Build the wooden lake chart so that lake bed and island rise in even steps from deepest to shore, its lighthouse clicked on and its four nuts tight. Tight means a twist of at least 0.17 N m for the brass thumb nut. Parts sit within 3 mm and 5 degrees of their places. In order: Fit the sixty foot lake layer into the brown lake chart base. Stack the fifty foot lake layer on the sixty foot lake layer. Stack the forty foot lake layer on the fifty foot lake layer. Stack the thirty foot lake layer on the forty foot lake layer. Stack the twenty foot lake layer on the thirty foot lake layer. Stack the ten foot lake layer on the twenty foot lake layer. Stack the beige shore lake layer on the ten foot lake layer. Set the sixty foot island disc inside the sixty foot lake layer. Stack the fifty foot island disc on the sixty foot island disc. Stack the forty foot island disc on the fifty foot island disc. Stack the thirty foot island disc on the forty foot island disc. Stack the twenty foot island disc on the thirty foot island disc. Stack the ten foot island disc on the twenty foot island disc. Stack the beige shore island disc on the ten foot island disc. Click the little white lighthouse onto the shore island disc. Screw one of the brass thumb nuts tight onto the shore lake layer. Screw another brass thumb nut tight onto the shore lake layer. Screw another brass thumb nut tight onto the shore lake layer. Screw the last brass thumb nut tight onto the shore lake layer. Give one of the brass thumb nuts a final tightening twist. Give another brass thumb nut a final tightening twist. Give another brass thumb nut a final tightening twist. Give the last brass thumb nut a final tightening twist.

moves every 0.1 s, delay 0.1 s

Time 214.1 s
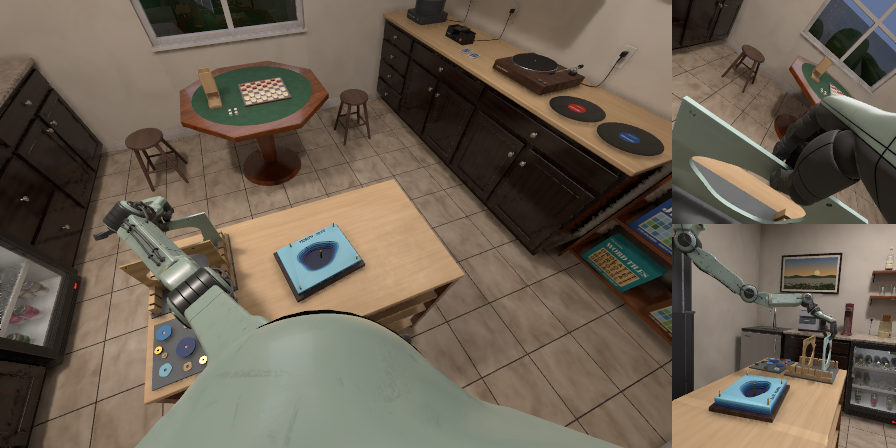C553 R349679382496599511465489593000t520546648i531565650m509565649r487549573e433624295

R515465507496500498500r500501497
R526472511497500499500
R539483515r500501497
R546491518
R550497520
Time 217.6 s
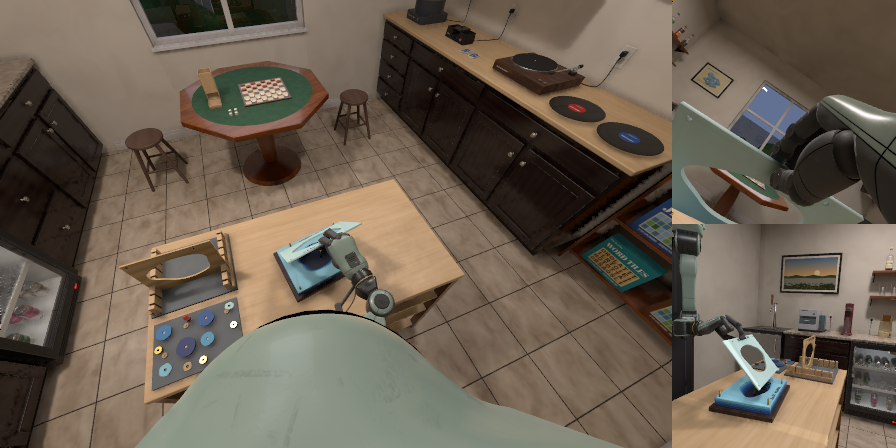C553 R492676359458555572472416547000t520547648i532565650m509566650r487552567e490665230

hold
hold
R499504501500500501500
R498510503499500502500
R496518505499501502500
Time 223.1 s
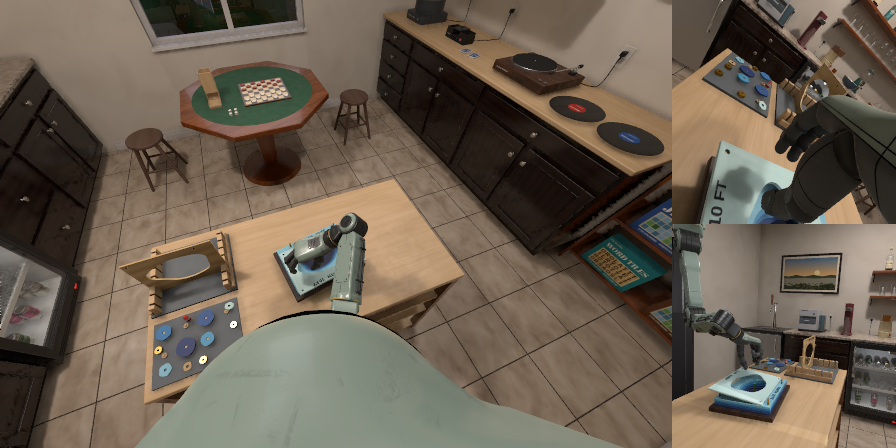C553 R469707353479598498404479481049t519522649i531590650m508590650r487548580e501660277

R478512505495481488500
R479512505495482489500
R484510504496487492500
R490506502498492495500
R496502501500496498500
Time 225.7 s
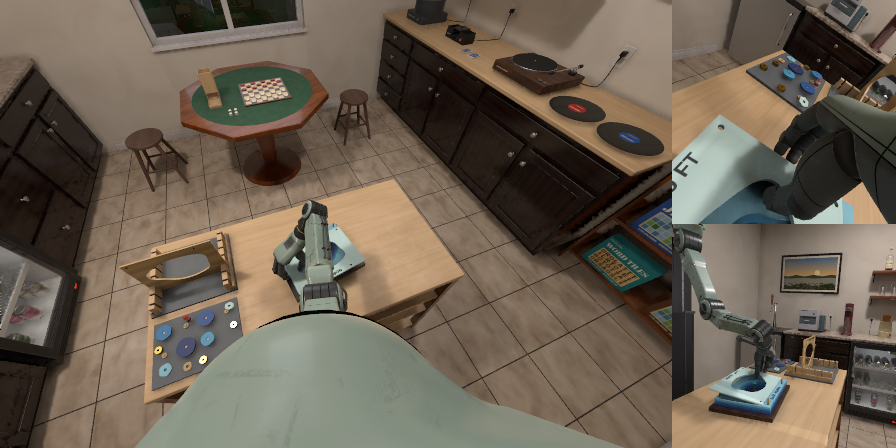C553 R459720356502599487413496452039t519527649i531585650m508585650r487548580e491649299

Ri500498500m500499500
Rt501515497i499496499m500496498r500500499
Rt503528492i499491497m499491496r500500496
Rt504536488i498486496m499486494
Rt504533489m499485494r500500496
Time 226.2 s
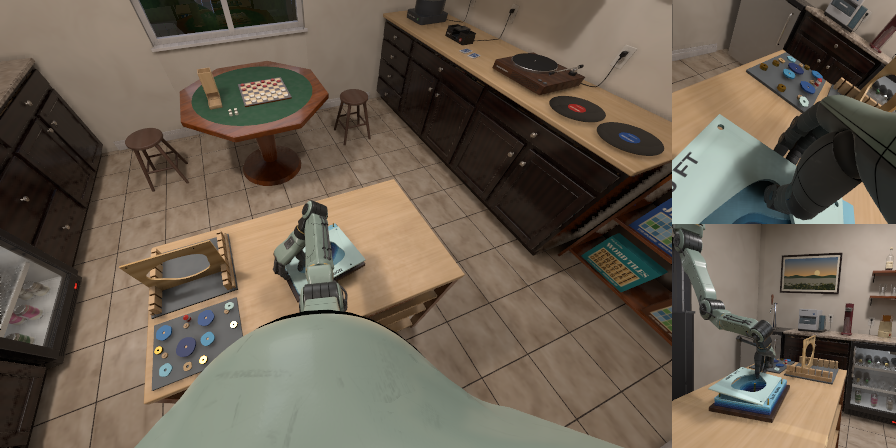C553 R459720356502599487413496452033t519530648i531582650m508583650r487549577e491649299

Ri498483496m499484494r500500497
R500499500r500500497
Rr500501497
hold
Rr500501497
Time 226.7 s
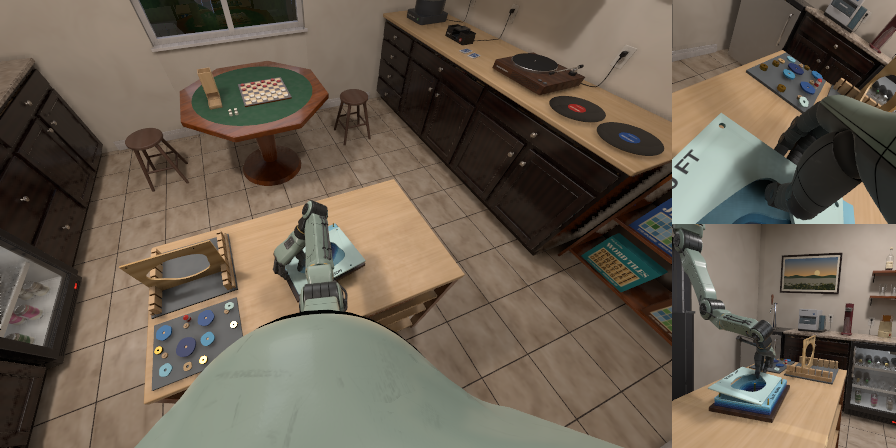C553 R459720356502599487413495452033t519530648i530582650m508582650r487549573e491649299

hold
Rt502524493i499488497m500488496
Rt501508498i500496499m500496499r500500501
Rt500499500i500501500m500501500r500500502
hold
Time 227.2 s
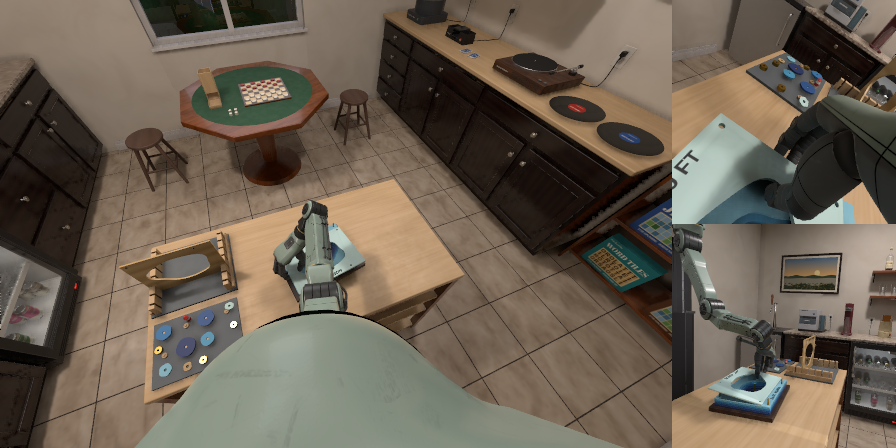C553 R459720356502599487413495452034t519529648i530583650m508583650r487550570e491649299

Ri500501500m500501500
Rt500500499i500501500m500501500
Ri500501500m500501500
Ri500501500
hold
Rt500500501
Ri500498500m500498500r500499508
Rt501506500i500495499m500496499r500499506
Rt502518496i499489498m500490497r500500502
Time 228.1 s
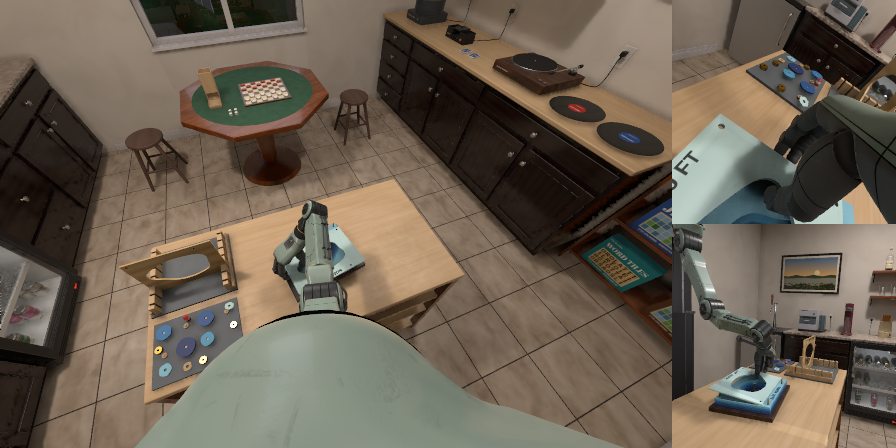C553 R459720356502599487413496452039t519527649i530585650m508585650r487549573e491649299

R500499500t503529492i499485496m500486495r500500497
Rt503531490i498484495m499485494
Rt503532490i498483496m499484495r500500497
Ri498483496r500500497
Rr500501497
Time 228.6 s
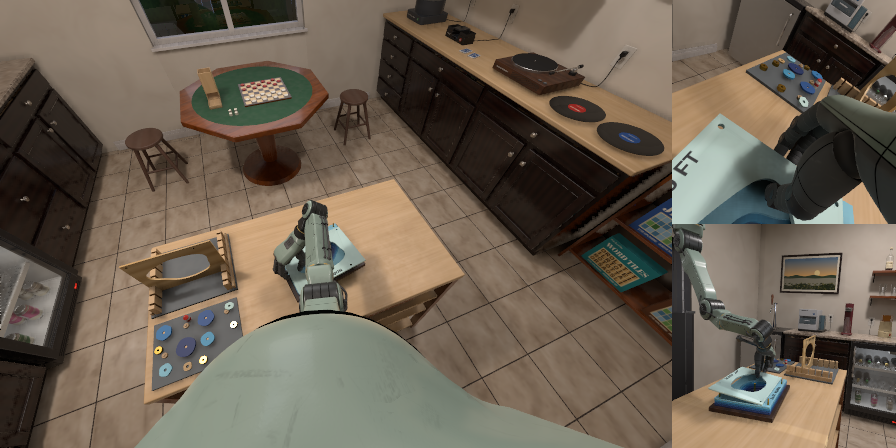C553 R459720356502599487413496452033t519530648i530582650m508582649r487549574e491649299

Rr500501497
hold
Rr500501497
hold
hold
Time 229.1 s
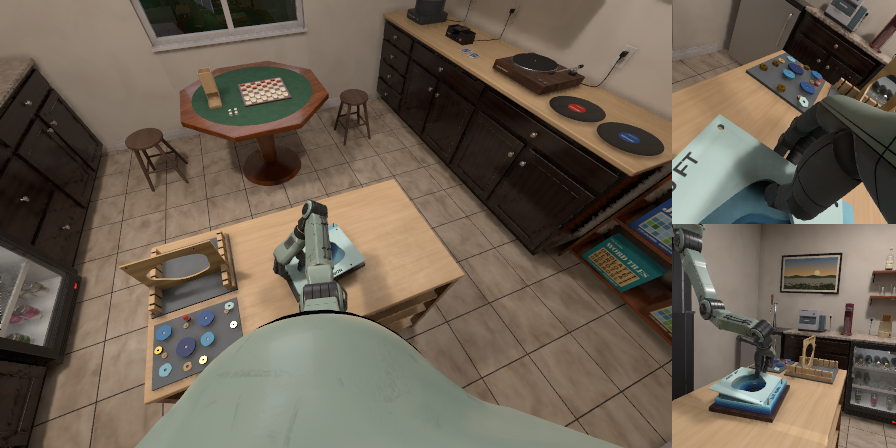C553 R459720356502599487413496452033t519529648i530581650m508582650r487550570e491649299

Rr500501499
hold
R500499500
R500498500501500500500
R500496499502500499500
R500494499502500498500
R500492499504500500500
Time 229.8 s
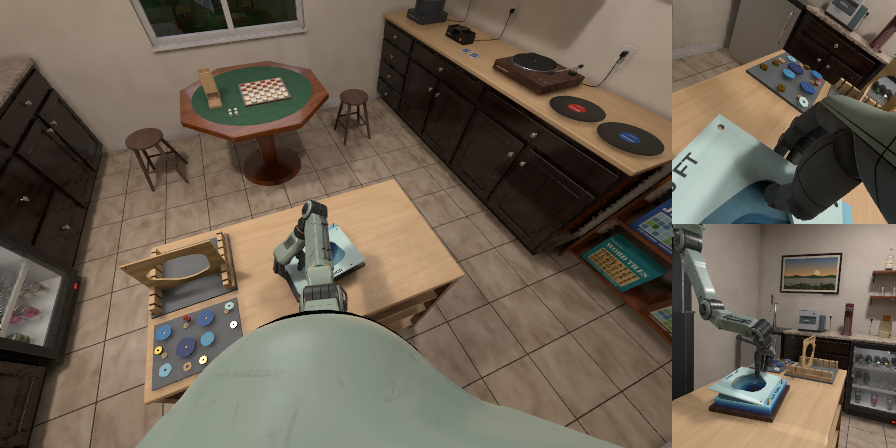C553 R459719356503599488413497452033t519529649i530581650m508581650r487552568e491649298

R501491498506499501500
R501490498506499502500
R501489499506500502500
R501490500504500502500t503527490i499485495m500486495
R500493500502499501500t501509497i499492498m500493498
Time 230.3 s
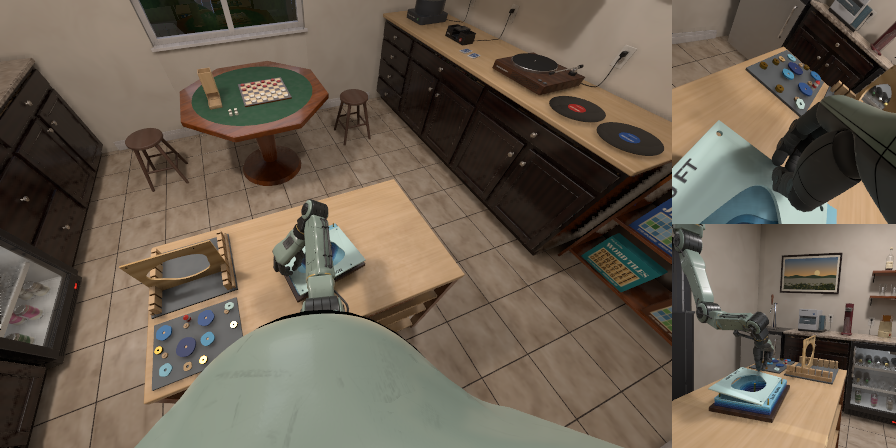C553 R459714356501600498413500451000t522555641i529568647m507569645r487552568e492653291

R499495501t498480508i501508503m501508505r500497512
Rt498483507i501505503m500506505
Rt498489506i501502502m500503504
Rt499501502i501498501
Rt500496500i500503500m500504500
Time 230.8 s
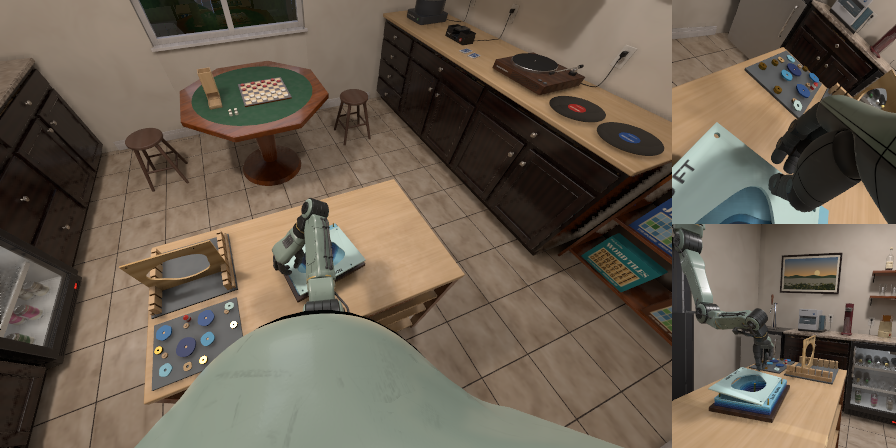C553 R459712356500600500413500450010t519541648i530572650m508570650r487548579e492654291

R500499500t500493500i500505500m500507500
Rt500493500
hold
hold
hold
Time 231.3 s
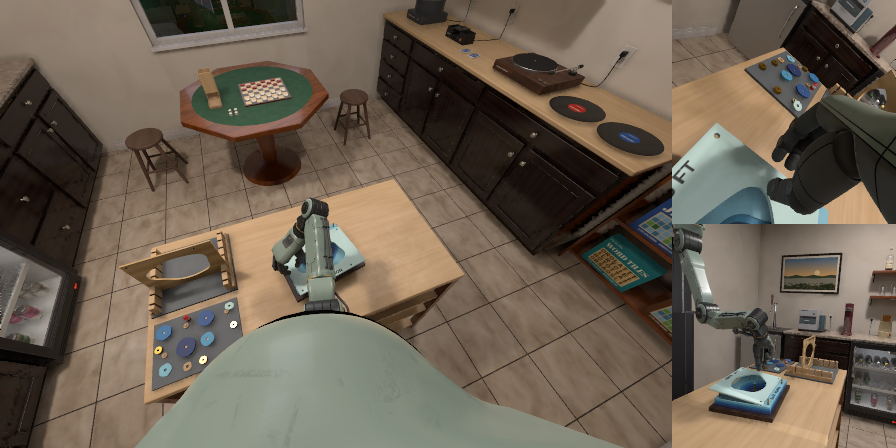C553 R459712356500600500413500450021t519536649i531576650m508577650r487549580e492654291

R500501500t500498500i500502500m500502500
R500502500499500500500t500495500i500506500m500505500
R499503501497500499500t500491500i500509500m500508500
R499503501497500499500t500489500i500510500m500510500
R499504501497500499500t500491500i500509500m500509500
R500504501497500499500
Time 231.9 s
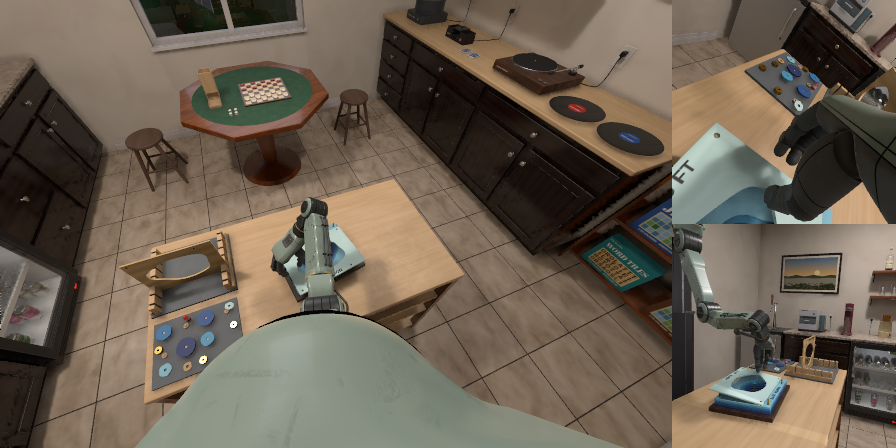C553 R459713356501600496413499450041t519526649i531586650m508586650r487549580e492653293

R500504501497500499500
R499504500497500499500
R499504500497500499500
R499504501497500499500
R499505501497500499500
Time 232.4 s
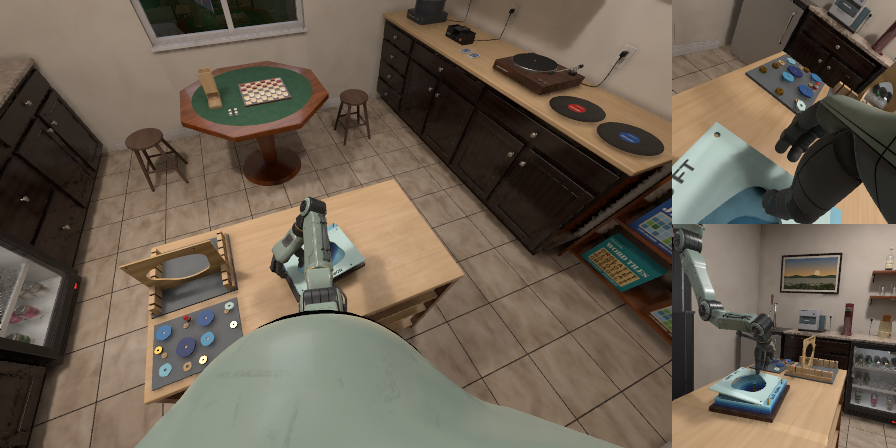C553 R458715356503599490413497450049t519523649i531590650m508590650r487549580e491650297

R500506500
R500507499
R501507498
R501506498
R500504499
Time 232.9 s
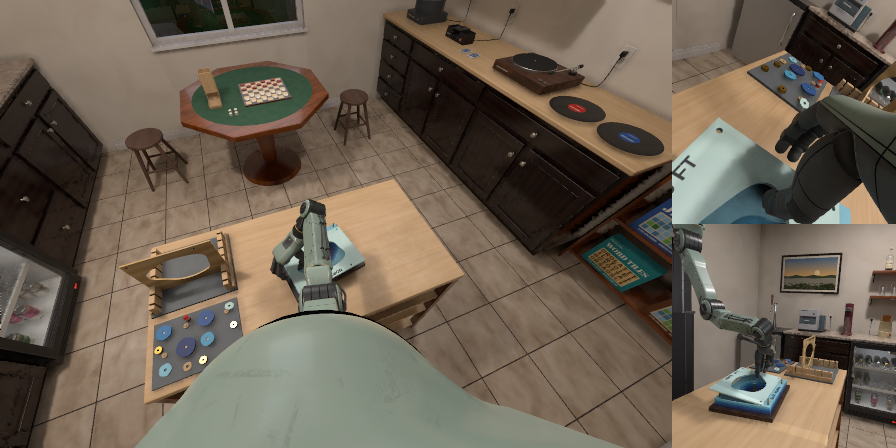C553 R459719356504599488413497450049t519522649i531590650m508590650r487549580e490649299

R500502500
hold
hold
hold
R500500501499501500500t501505500i500497500m500497500
Rt501507500i500495500m500495500
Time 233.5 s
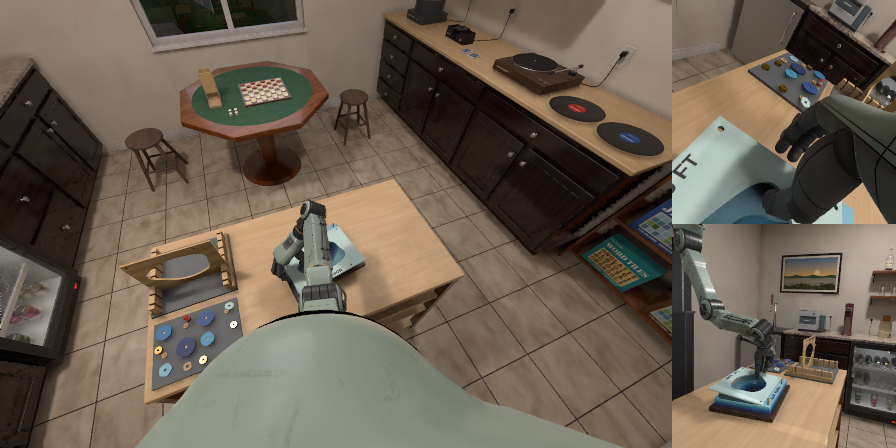C553 R459720356504599488413497451048t519523649i531590650m508590650r487549580e490649299

R500500501
Rt500499500i500495500m500495500
Ri500495500m500495500
Ri500495500m500501500
Ri500495500m500502500
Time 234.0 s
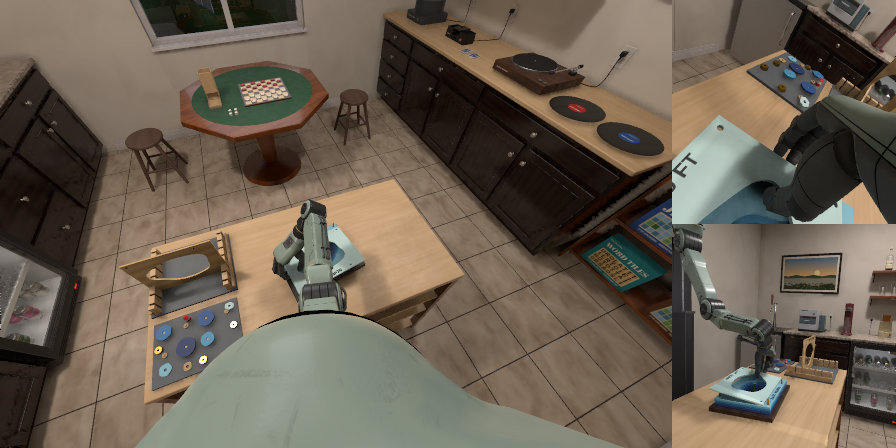C553 R459720356503599487413497451038t519525649i531583650m508583650r487549580e490649299

Rt500501500i500499500m500499500
Rt501516497i499494498m500491498r500500498
Rt503531492i498487496m500484495r500500496
Rt504540486i498481494m499482493
Rr500500496
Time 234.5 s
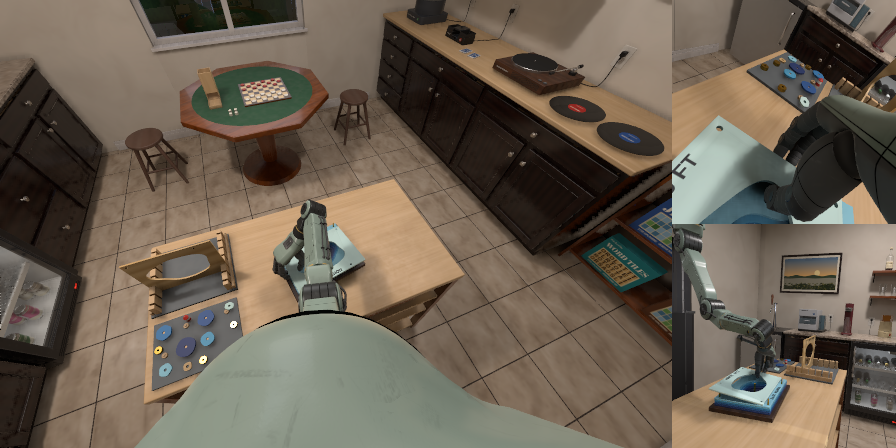C553 R459720356503599487413497451033t519528648i530581650m508581649r487549577e490649299

Rt504538487i498479494m499481493r500500497
Rr500500497
R500500500r500501497
hold
Rr500501497
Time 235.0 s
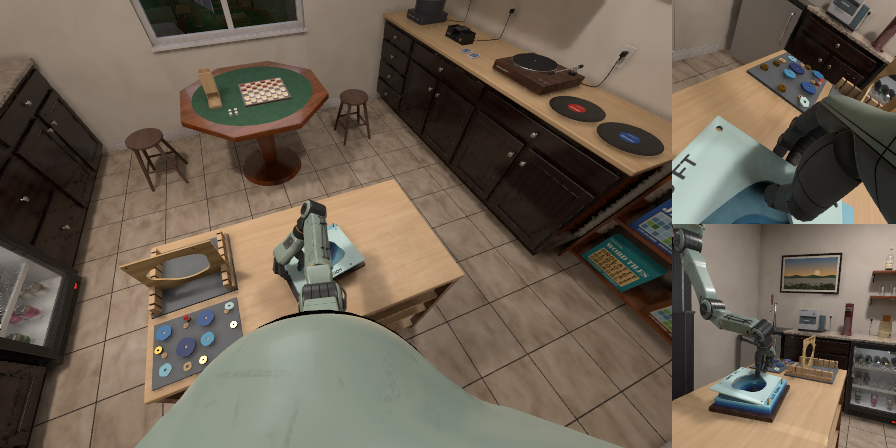C553 R459720356503599487413496451032t519529648i531580650m508580649r487549572e490649299

hold
Rt505539486r500501497
R500499500
hold
R500498500500500499500r500501499
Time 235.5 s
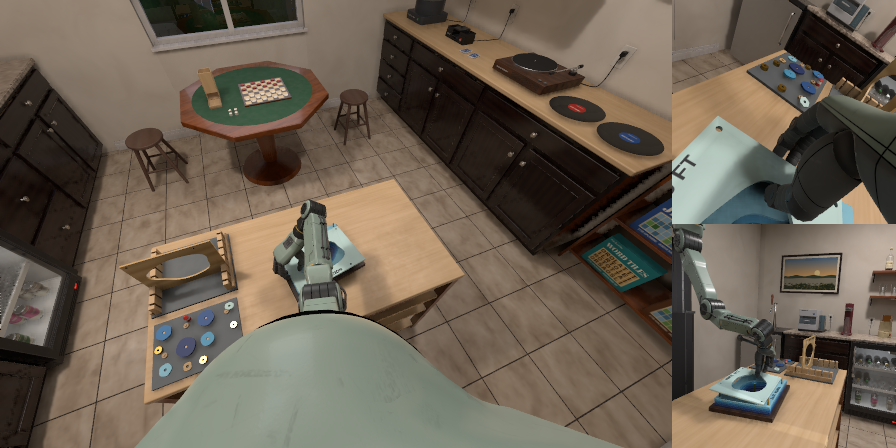C553 R459720356503599487413497451032t519529648i531580650m508581649r487551568e490649299

R500496500501500499500
R499495500501500499500
R500496500501500498500
R500497500
R500498500501500499500
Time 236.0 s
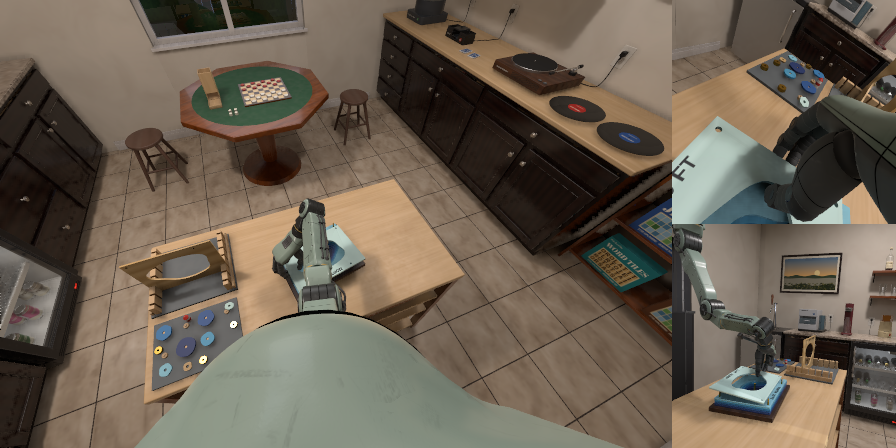C553 R458718356505599488413499451032t519528648i531580650m508580649r487552567e490649298

R500498500
hold
hold
hold
R500498500501500499500
R500497499502500500500
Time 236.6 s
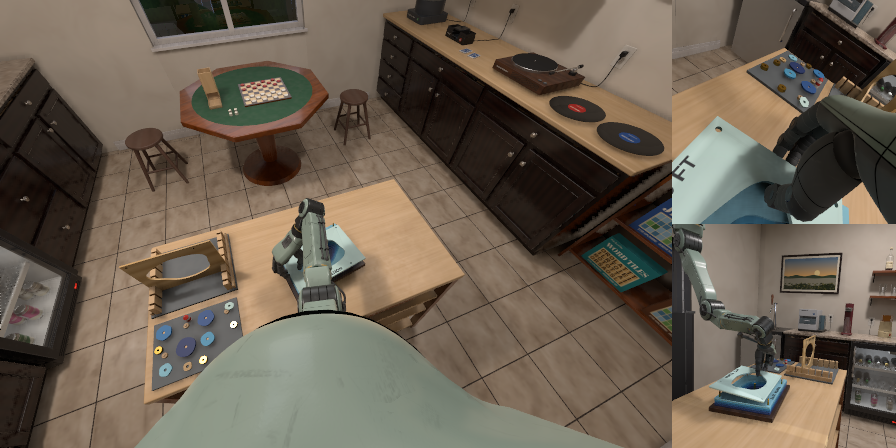C553 R458718356506599488413499451032t519528648i531580650m508580649r487552567e490650298

R501495498504500501500
R502493498505500502500
R501491498505500503500
R501491499505500503500
R500491500
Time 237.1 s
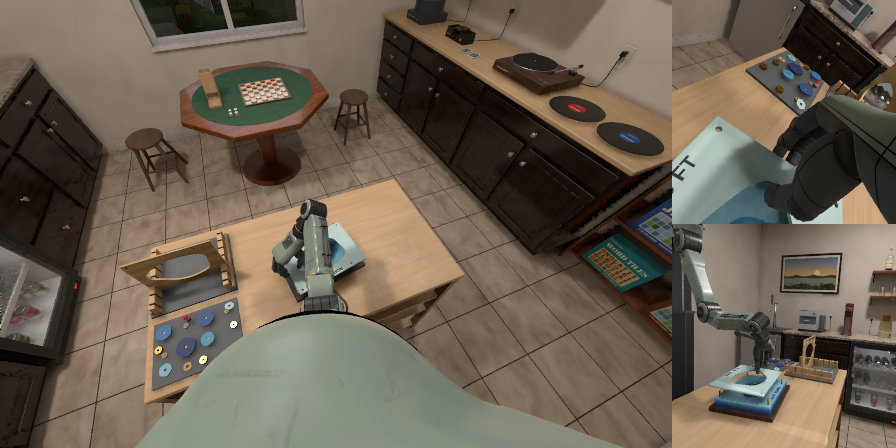C553 R459714355501600496413499451032t519528649i531580650m508580649r487552567e491653293

R499492501502500500500
R499494502
R499496501
hold
R500499500
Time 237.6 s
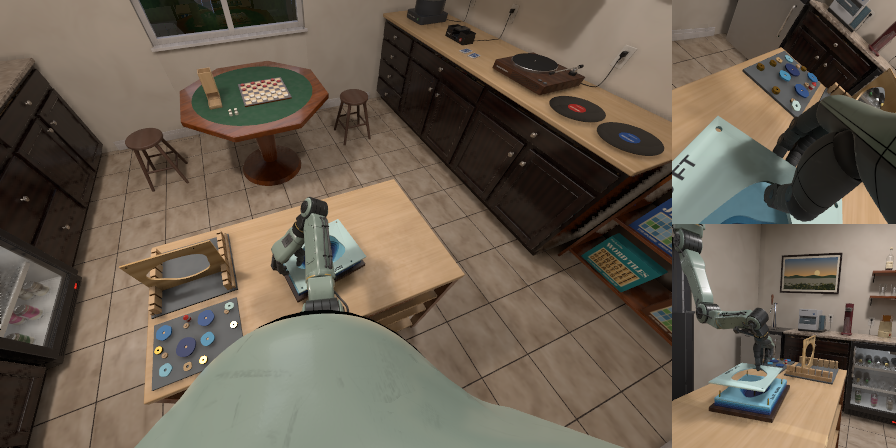C553 R458711356500600499413500451032t519528649i531580650m508580649r487552567e492654291

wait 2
R500499501500501500500
R499499502500502500500
R498499504501504500500
R497498506501506499500
R496498510500510499500
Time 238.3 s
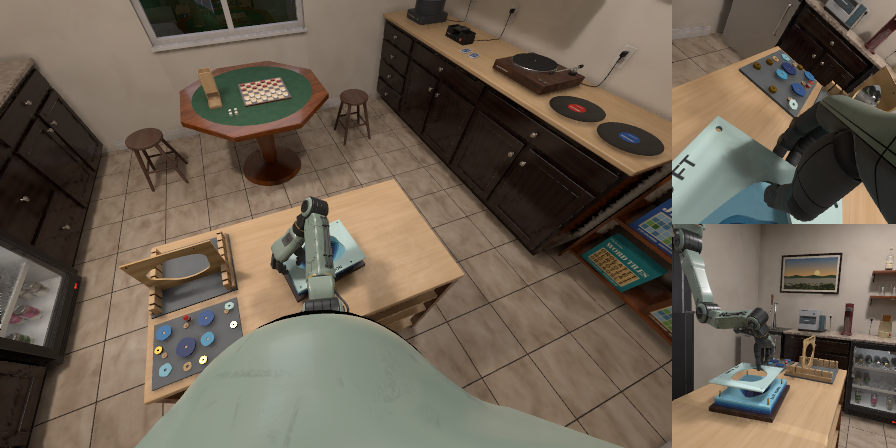C553 R458711357500600499411499455032t519528649i531580650m508580649r487552567e492653291

R495497513500513500500
R495497516501516500500
R495497518501518499500
R496497518501518499500
R497496519501519500500
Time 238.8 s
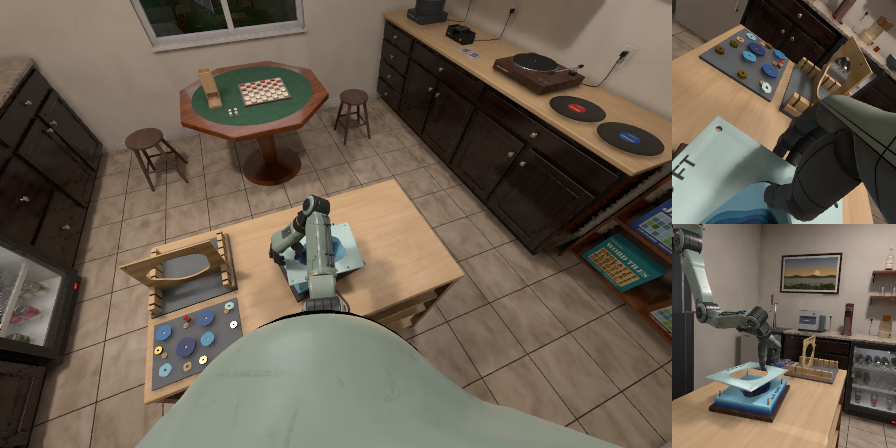C553 R455710365500600498402500479032t519528649i531580650m508580649r487552567e492653292

R498497519501519500500
R500498519501519500500
R502498519501519500500
R503499519500518499500
R504499519500518499500
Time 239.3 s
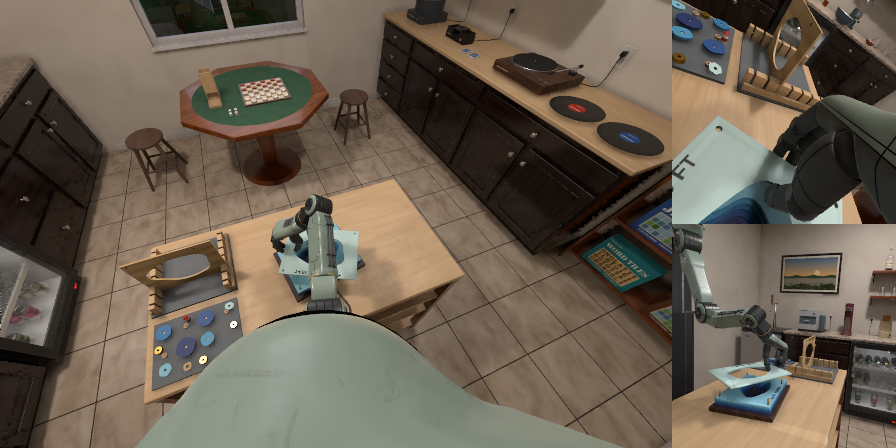C553 R455708375499600499401499515032t520528649i531580650m508580649r487552567e493654291

R505499519501519500500
R507500518501519500500
R508500517501518499500
R509499517501518499500
R510499516500519499500
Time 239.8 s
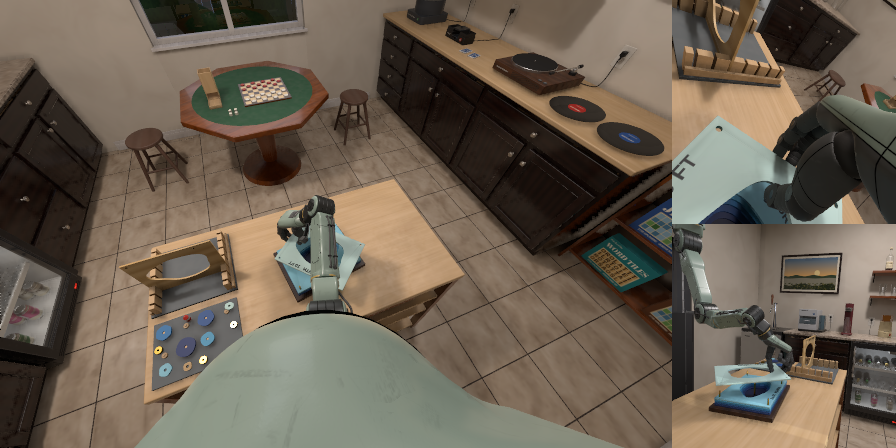C553 R458709386499600499413499548032t520528649i531580650m508580649r487552567e494654290

R512499515500519499500
R513499514500518499500
R514500513500518499500
R515500513501519499500
R516500512501519499500
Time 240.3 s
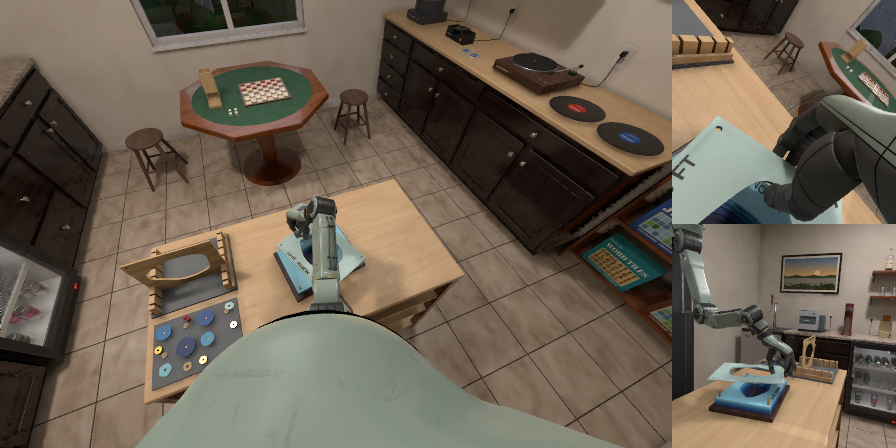C553 R465708394498600499435500576032t520528649i531580650m508580649r487552567e494655289

R515499509500517500500
R509499505500510500500
R503499502500503499500
hold
hold
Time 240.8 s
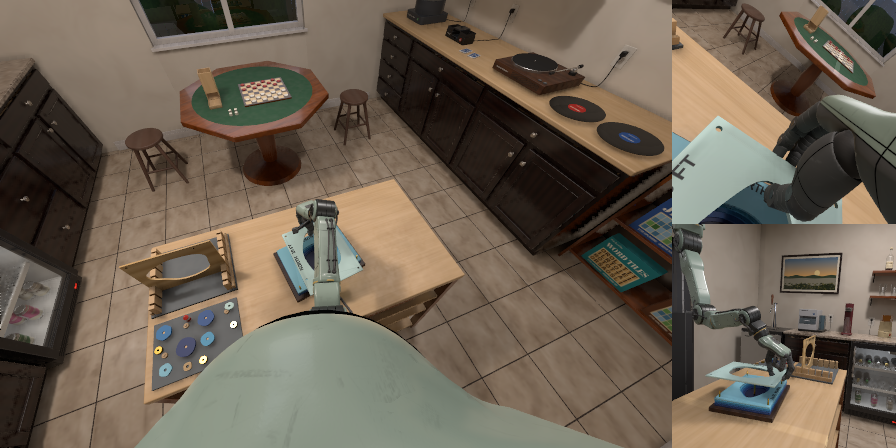C553 R471709398498600500455499589032t520528649i531580650m508580649r487552567e494656288

R507500503499508500500
R515500506499516500500
R519499506499519499500
R519499505500519499500
R519499504500519499500
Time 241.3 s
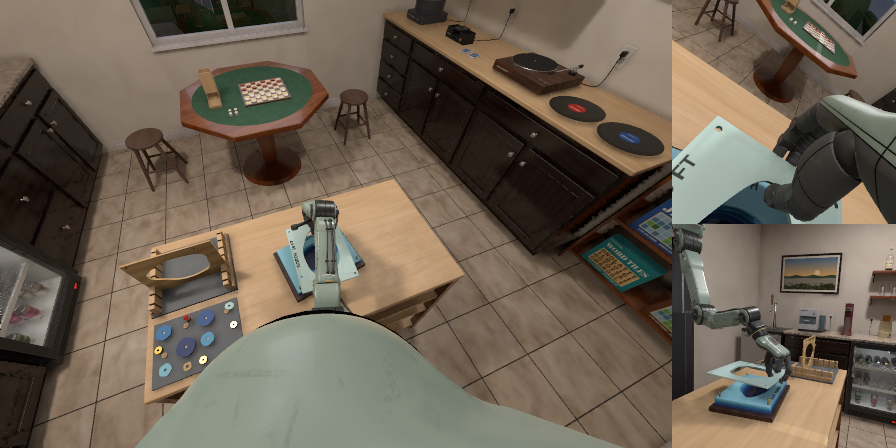C553 R476709400498600500473500596032t520528649i531579650m508580649r487552567e494656287

R519500502499519500500
R519500501499518500500
R520500500500518499500
R520499498500519499500
R519499496499519499500
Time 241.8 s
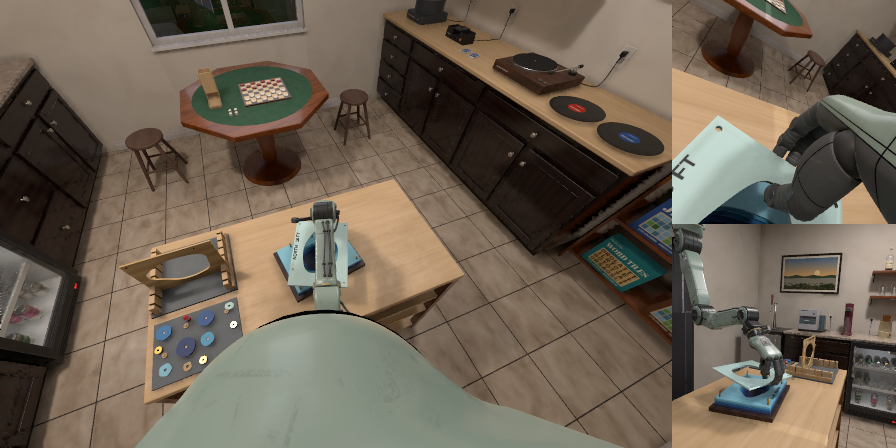C553 R487709402498600501509499600032t520528649i531579650m508580649r487552567e495657285

R518499496499518499500
R518500495499518499500
R518500493500519500500
R517500491500519500500
R516501490499518499500
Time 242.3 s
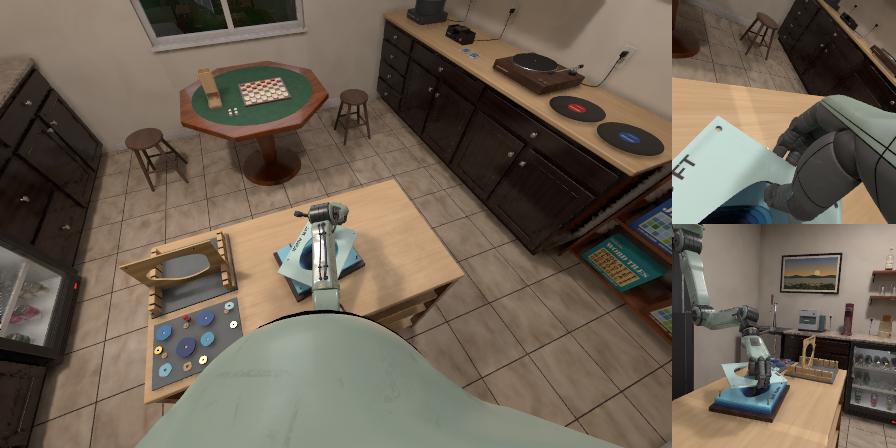C553 R498708399499600502544499590032t520528649i531579650m508580649r487552567e494658283

R516501489499518499500
R515501488499519500500
R514501487499519500500
R513501487499517500500
R511501488499515500500
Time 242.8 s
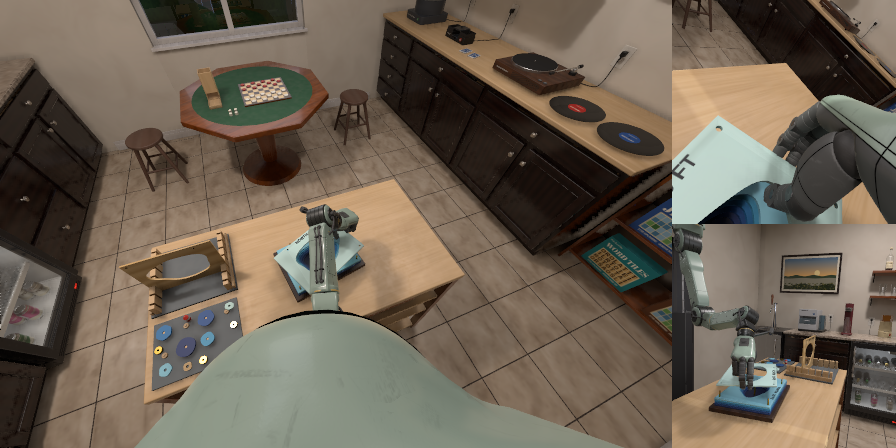C553 R506709393500600502573499569032t520528649i531579650m508580649r487552567e494658282

R509501490499513500500
R506501492499510500500
R504500494499507500500
R502499497499504500500
R501499498499502501500
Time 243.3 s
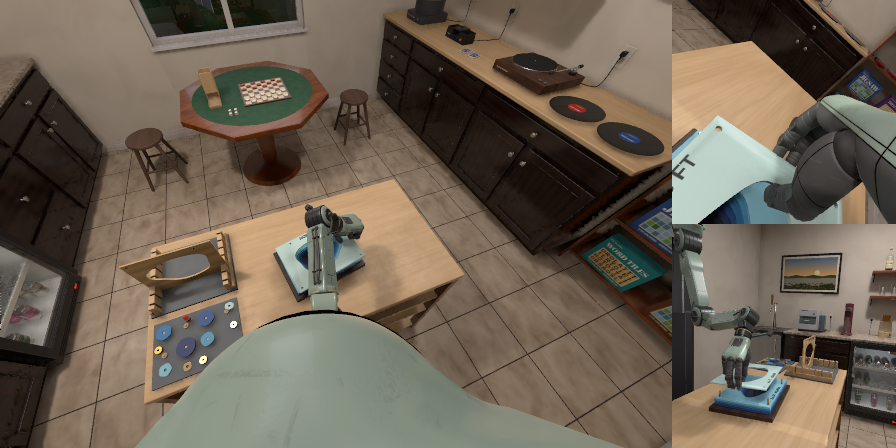C553 R511710387500600502586499551032t520528649i531579650m508580649r487552567e494658281

hold
hold
hold
R499501502
R498503505
R496504507
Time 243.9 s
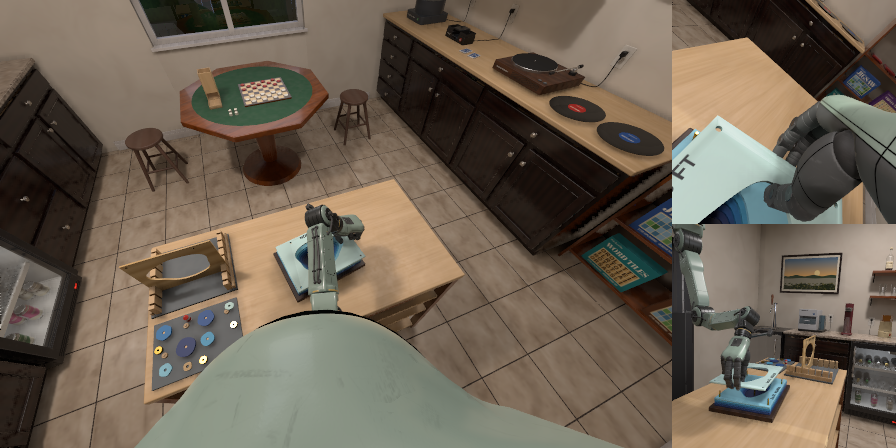C553 R511710387500600501587499549032t520528649i531579650m508580649r487552567e494658282

R495506508
R495507508
R496506507500500501500
R497506504
R499507501
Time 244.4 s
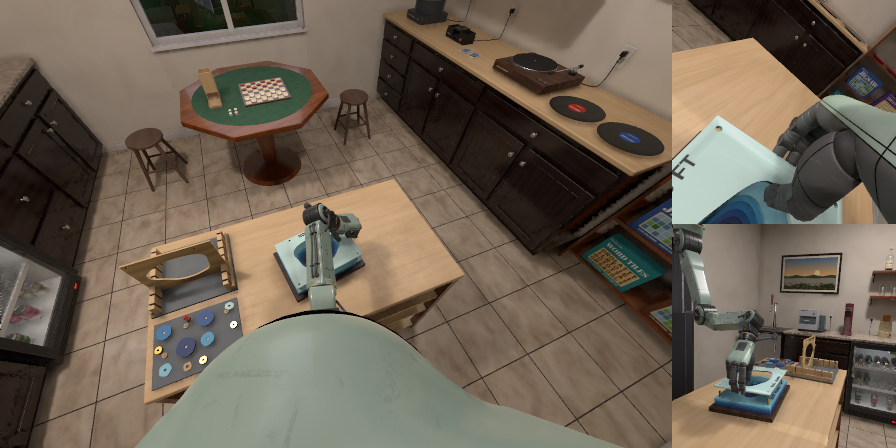C553 R509714392500600501587500549032t520528649i531579650m508580649r487552567e493656286

R500505500
R500504500
hold
hold
hold
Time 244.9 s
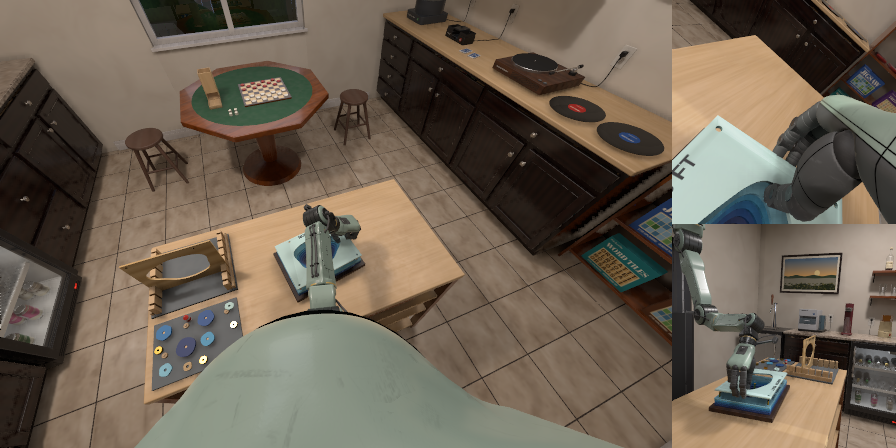C553 R508717392500600501587500549032t520528649i531579650m508580649r487552567e492656287

hold
R500500499
R500502499
R500504499499499501500
R500505500
R501504500
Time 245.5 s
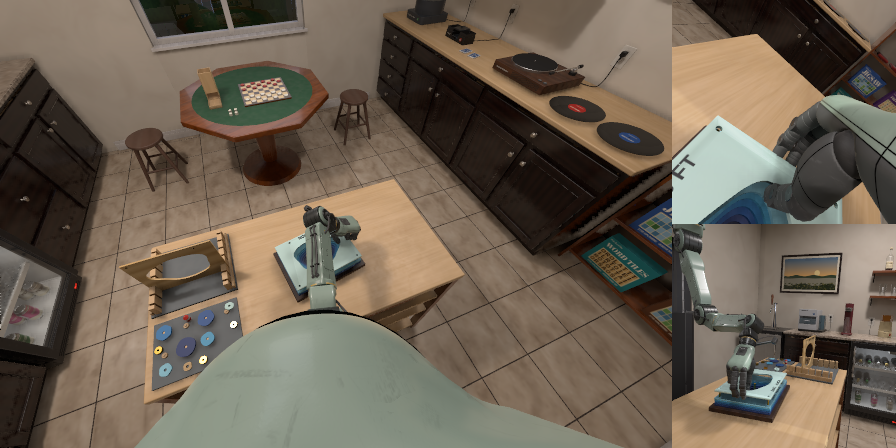C553 R508718392499600501587500550032t520528649i531579650m508580649r487552567e493656287

R501503500
hold
hold
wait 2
R500500500500501500500
hold
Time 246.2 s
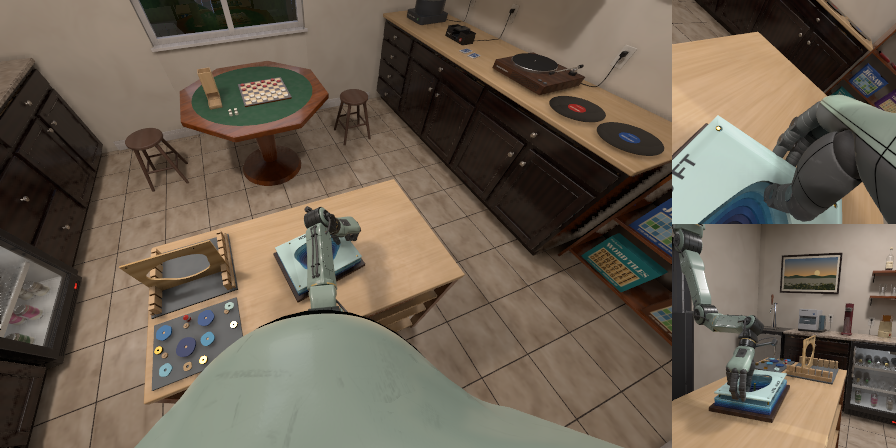C553 R508719392499600501587501550032t520528649i531579650m508580649r487552567e493656287

hold
R499499500
hold
hold
hold
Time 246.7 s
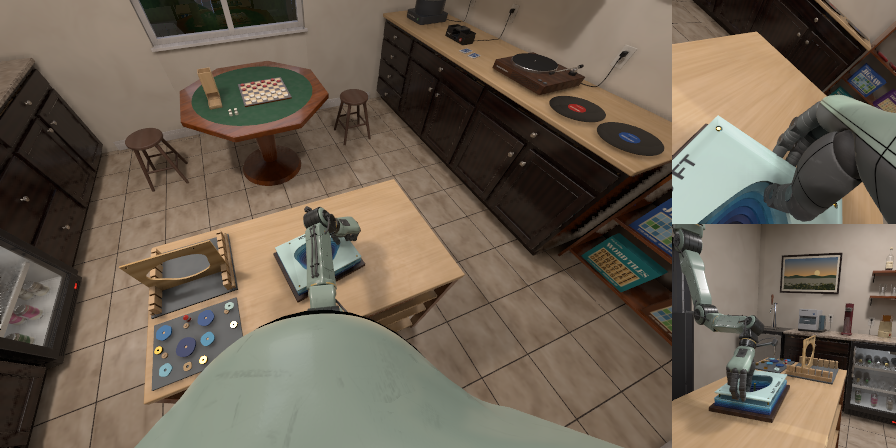C553 R508719392499600501587500549032t520528649i531579650m508580649r487552567e492656287

R500502500500500500500
R500505500
R500506500501500500500
R500504500501500499500
R500502499
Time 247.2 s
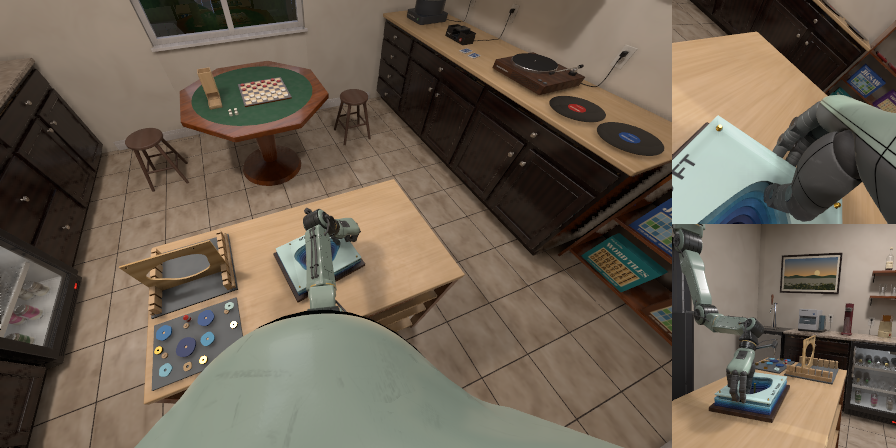C553 R508721392500600502587499549032t520528649i531579650m508580649r487552567e492656287

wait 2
R500501500t503530491i498485495m499487495
Rt501511498i499495499m500495499
Rt500499500i500501500m501500500
Rm500501500
Ri500501500
